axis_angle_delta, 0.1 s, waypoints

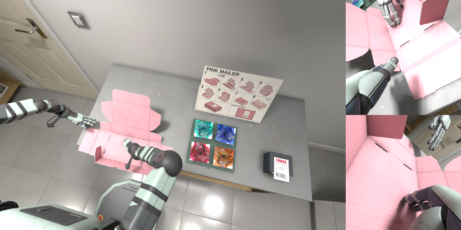R 431 -20 812, 0 2 -100, 47 88 2, 81, tips 13 -10 103, 18 87 105, 2 93 104, -10 91 102. L 480 306 864, -21 20 -96, -29 92 25, 25, tips 47 -87 62, 23 -120 82, 4 -129 86, -15 -122 82. Base. Camera 290 -317 1819, 38 10 -92, 25 -97 0

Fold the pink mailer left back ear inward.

right position: -0.3 -0.3 -0.6; rotation: -0.73 0.55 0.41 1.5; thumb: 0.0 0.1 0.0; index: 0.0 0.1 -0.1; middle: 0.1 -0.5 0.2; ring: 0.0 0.0 0.0
left position: 4.1 0.3 -2.0; rotation: 0.97 0.04 -0.24 2.1; gripper: 2.5; thumb: 0.0 0.0 0.1; index: -0.1 0.0 0.0; middle: -0.1 -0.1 -0.1; ring: 0.0 0.0 0.0
base: 0.0 0.0 0.0
